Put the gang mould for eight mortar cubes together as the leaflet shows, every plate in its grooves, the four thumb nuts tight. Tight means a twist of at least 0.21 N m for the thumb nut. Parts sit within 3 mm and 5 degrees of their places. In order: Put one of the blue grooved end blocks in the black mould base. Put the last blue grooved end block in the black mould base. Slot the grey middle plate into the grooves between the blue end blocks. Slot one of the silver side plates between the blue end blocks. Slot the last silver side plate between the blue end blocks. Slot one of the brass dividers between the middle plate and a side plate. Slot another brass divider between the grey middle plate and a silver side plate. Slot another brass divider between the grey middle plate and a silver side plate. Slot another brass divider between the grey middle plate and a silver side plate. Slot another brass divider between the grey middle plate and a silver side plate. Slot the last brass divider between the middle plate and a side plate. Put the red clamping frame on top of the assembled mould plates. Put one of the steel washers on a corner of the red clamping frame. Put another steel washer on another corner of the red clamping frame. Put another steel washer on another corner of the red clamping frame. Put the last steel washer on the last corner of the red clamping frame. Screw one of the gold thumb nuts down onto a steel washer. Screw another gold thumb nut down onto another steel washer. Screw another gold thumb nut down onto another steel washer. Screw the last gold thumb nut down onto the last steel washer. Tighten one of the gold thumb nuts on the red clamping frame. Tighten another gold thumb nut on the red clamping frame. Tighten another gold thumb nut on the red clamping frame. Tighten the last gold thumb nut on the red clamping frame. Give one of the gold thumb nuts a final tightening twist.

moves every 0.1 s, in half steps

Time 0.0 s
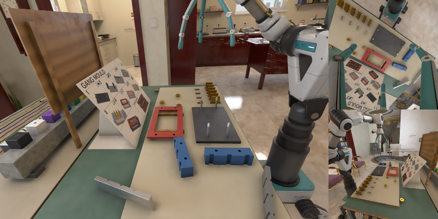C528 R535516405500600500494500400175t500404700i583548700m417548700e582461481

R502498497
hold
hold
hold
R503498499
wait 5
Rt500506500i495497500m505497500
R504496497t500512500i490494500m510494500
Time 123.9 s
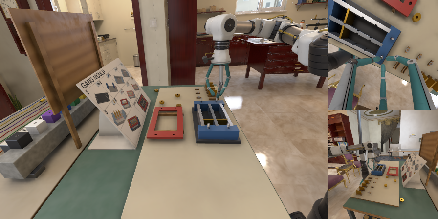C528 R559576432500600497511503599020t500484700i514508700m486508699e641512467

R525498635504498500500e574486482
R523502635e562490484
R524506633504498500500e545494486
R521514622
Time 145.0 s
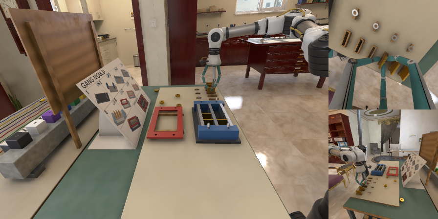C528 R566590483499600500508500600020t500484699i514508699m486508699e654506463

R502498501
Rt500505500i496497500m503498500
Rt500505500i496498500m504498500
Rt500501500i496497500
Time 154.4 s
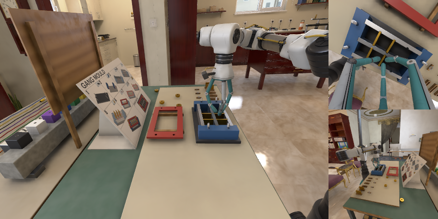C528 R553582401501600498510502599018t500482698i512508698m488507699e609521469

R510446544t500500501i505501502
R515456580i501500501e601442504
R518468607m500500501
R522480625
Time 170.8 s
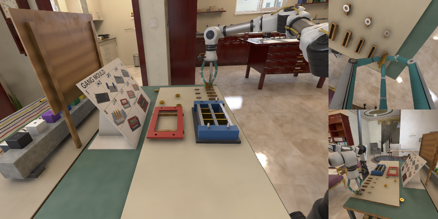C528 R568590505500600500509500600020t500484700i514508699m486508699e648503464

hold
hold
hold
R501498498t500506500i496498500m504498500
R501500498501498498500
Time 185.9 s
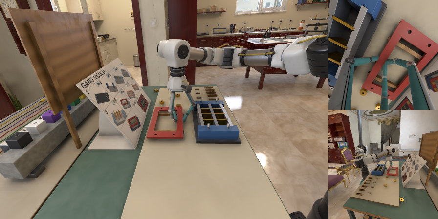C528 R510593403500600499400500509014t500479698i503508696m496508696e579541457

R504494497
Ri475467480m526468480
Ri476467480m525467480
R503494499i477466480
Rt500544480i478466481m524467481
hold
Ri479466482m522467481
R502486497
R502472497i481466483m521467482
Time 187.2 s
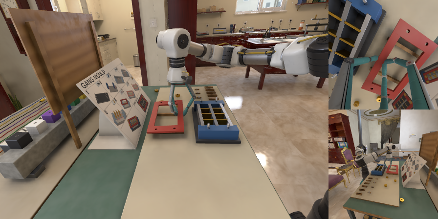C528 R510583403500600499400500509014t500477698i504507696m496507696e576538456

R511402497e493446501
R525420496501500503500i465472475m535472475e509452509
R551440494502500505500e529460518
R582460493e557474534
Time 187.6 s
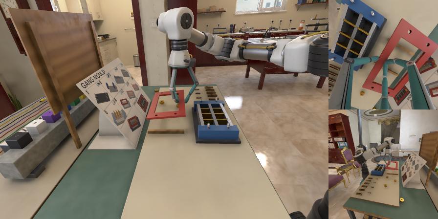C528 R514569403499600499400499509015t500479698i503509696m496509696e576530457

R608472492501498507500e578480541
R627482491501500507500e591480542
R635488488501500507500e601476541
R638494488502500505500
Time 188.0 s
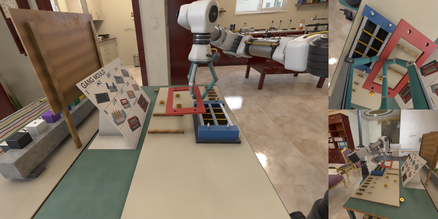C528 R532566402495600500400495509015t500479698i503509696m496509696e589526464

R634500486502500505500
R626508488502500505500
R609516490
R587524492500500504500
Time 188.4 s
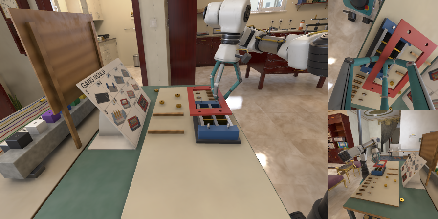C528 R553568400492600501401492509015t500479698i503509696m497509696e607522468

R558532494
R531536494
R514530496
R504518497
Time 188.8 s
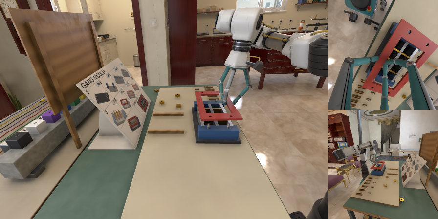C528 R561574399491600501401491508015t500479698i503509696m497509696e616519469

hold
hold
R502494497
R502494497501500503500
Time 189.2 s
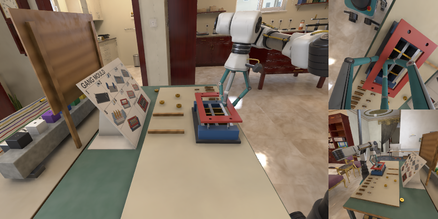C528 R561575399491600501401491509015t500479698i503509696m497509696e617519469

hold
hold
hold
hold
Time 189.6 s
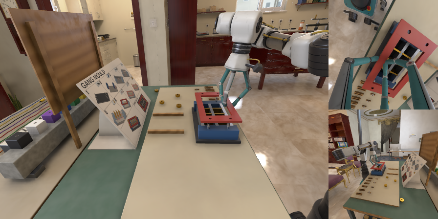C528 R561575399491600501401491509015t500479698i503509696m497509696e617519469

hold
hold
R502496497
hold
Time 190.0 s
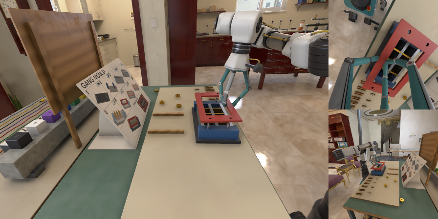C528 R561575399491600501401491508015t500479698i503509696m497509696e617519469

hold
R500498496
R498500495499500502500
R497504494
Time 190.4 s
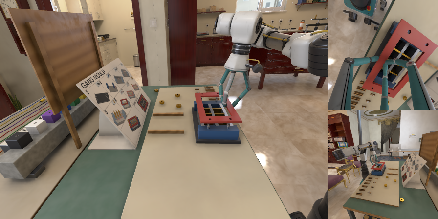C528 R560576399491600501401491508015t500479698i503509696m497509696e616519469

R497504494498500503500
R498504495
R500504496
R502504497
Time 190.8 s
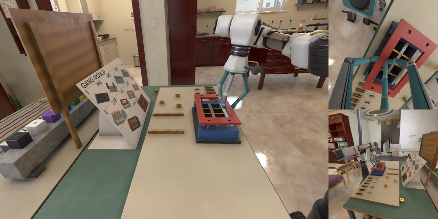C528 R559577398490600500401490509015t500479698i503509696m497509696e617519469

R501504498
R503504499
R504506497
R504508497
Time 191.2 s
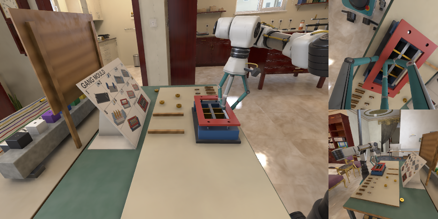C528 R559579399490600500401490509015t500479698i503509696m496509696e618519469

R502508497
R501508498
R502506501
R501504498
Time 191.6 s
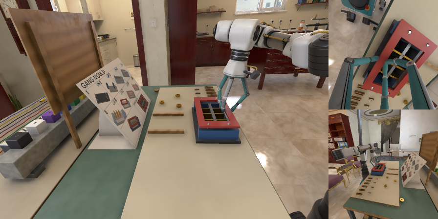C528 R559581399490600500401490509015t500479698i503509696m496509696e618518470

R501502494
hold
R505498496
hold
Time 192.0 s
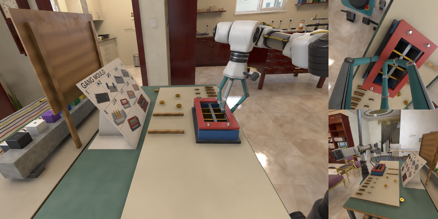C528 R559582399490600500401490509015t500479698i503509696m496509696e618519470

R502498497
R497500496
R499502497
R502504497
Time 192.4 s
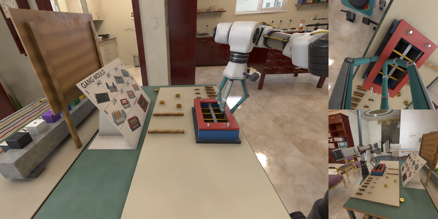C528 R559583399490600500401490509015t500479698i503509696m496509696e618519470

R504504497
hold
R502494497
hold
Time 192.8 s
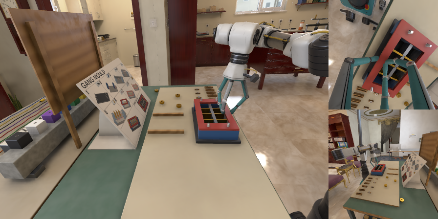C528 R559583399490599500401490509015t500479698i503509696m496509696e619518470

R502496497
hold
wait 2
R504494497t500538485i467475478m532475478
R504496497500500500500t500518495i484488492m515488492
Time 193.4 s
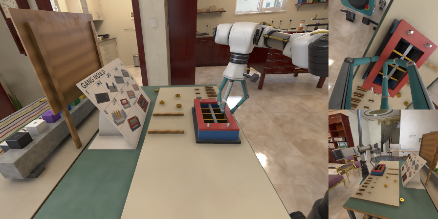C528 R560583399490600500401490509015t500479698i503510696m496510696e619518470

Rt500499500i500500501m500500501
Rt500499500i501500500m499500500
Rt500499500i501500500
Rt500499500i501500499m499500499
Rt500497499i503501499m498501499
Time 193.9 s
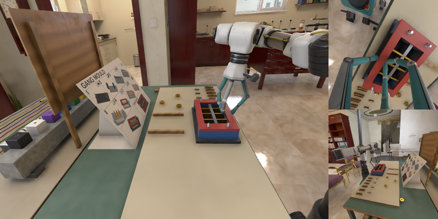C528 R560583399490600500401490509021t500475698i506511697m494511697e619518470

Rt500494500i514503501m487503501
Rt500494501i517503502m483503502
Rt500498502i512501503m488501503
R502488497t500501501
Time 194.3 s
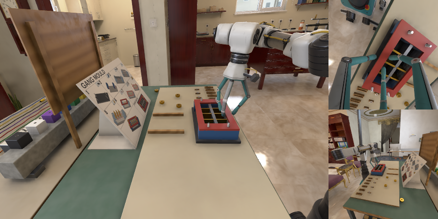C528 R560583399490600500401490509042t500470699i522514699m478514699e619518470

R502472497t500503501
R501456498t500503500
R501450498
R501458498i501500500m499500500
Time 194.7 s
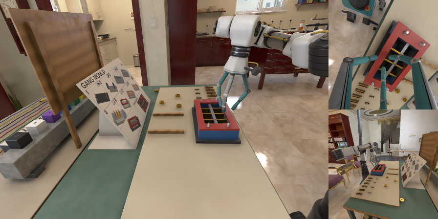C528 R559577399490599500401490509040t500473699i522513700m478513700e618518469

R502474497
hold
hold
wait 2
Rt500490503i509505503m491505503
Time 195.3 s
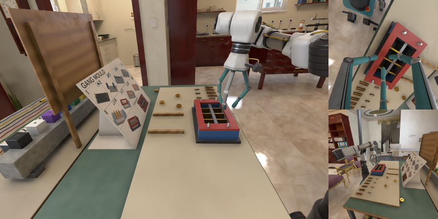C528 R559575399490600500401490509041t500473699i523513700m477513700e617519469

Rt500467505i528516505m472516505
Rt500446502i547527502m453527502
Rt500447497i548527497m452527497
Rt500466495i531518494m469518494
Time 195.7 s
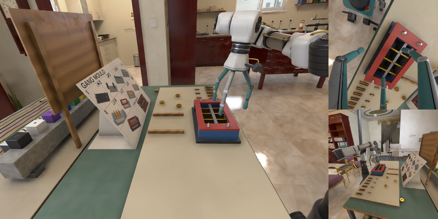C528 R560575399490600500401490509150t500418703i570540704m430540703e617519469

hold
hold
Rm499501500
R503494499500502500500t500503500i497498500m503498500
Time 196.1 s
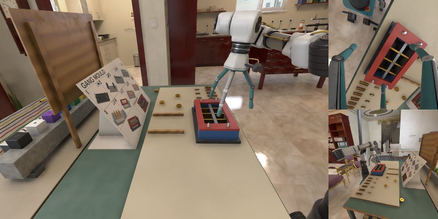C528 R560575399490600500401490509175t500404700i583548699m417548699e617519469

R501486507498512499500t500508500i492495500m508495500
R498474520498522499500t500512500i489494500m511494500
R497472535498534499500t500511500i490494500m510494500
R495476545497542501500t500511500i490494500m511494500
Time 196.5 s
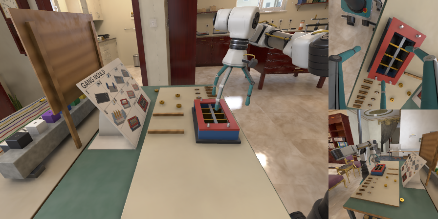C528 R559572403491600500403491522150t500418700i570540699m430540699e619518470

R496482553496546500500t500511500i490494500m510494500
R496486557496548500500t500511500i489494500m510494500
R496490557496548500500t500511500i489494500m511494500
R495492559496548500500t500511500i489494500m511494500e558488494
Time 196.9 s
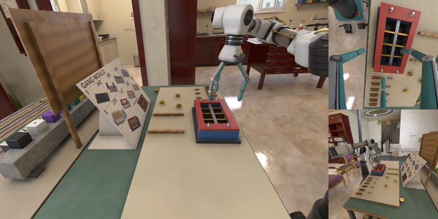C528 R558570412491600500413492548118t500433700i556532699m444532699e630514469

R495494559496548500500t500511500i489494500m511494500e552490493
R495494559496548500500t500511500i489494500m511494500e548490492
R494496556498550499500t500511500i490494500m510494500e542484494
R496496557498550499500t500511500i490494500m510494500e539484492
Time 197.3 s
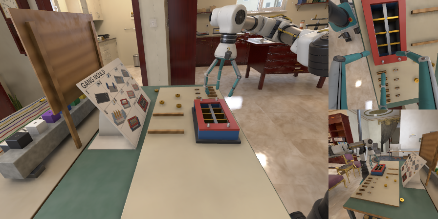C528 R557569423492600500430494571087t500448700i542525699m458525699e637513468

R496496557498548499500t500512499i490494490m510494490e536486493
R495496559497548501500t500512488i490494480m510494480e534488492
R496496557497548501500t500512478i490494471m510494471
R496498557497548501500t500512471i491495479m509495479
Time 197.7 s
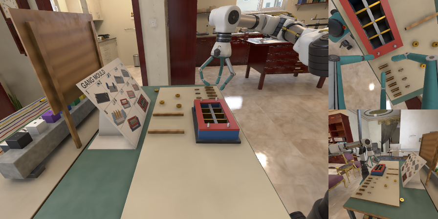C528 R556569432492600500450496586055t500464687i528516678m472516678e642510467

R494498556497548498500t500511481i491495489m509495489
R495498559497548498500t500510491i492495497m508495497
R495498559498548499500t500509499i495497500m505497500
R495496559497548501500t500505500i496497500m504497500
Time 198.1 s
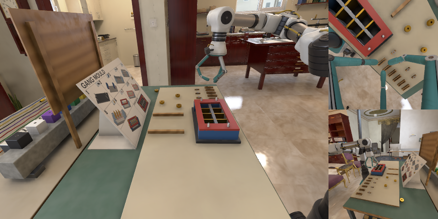C528 R555569443493600500479499598029t500479668i518510668m482510668e645508466

R496496557497548501500t500505500i496498500m504498500
R496496557497550501500t500503498i496498498m504498498e508498498
R494498556498550499500t500511494i489494494m511494494
R493498558498548499500t500502499i498499499m502498499
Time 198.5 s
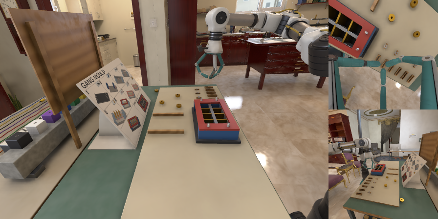C528 R554569452493600500504500600015t500485665i512507665m488507665e647507465

R494498556498548499500t500506498i493496497m507496497
R496496557497548501500t500496504i506503504m494503504
R496496557497548501500m495503503
R496496557497548501500
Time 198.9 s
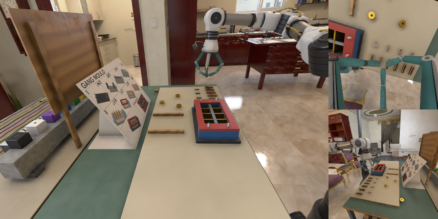C528 R553569463494600500536503593018t500485667i513508667m487508667e646506465

R495498559498548499500
R495498559498548499500t500499500e489502503
R495498559498550499500e486504504
R496498557498550499500e486504504
